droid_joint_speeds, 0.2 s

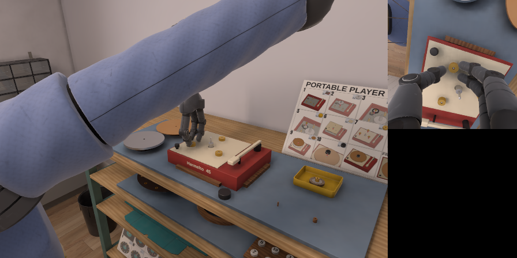R joints 116 27 -109 111 -75 19 159, 696 -65 96, -1 0 -100, 97 23 0, 26, tips 0 -25 176, 15 23 177, -15 23 177. Torso joints 568. Base. Camera 29 -657 506, 69 61 -39, 65 -76 -3

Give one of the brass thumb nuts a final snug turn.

[0.29, -0.06, -0.24, 0.02, 0.22, 0.20, 0.04, 0.83, 0.000, 0.000, 0.000, 0.000, 0.000, 0.000, 0.000, 0.000, 0.000, 0.005, 0.000, 0.000, 0.00]
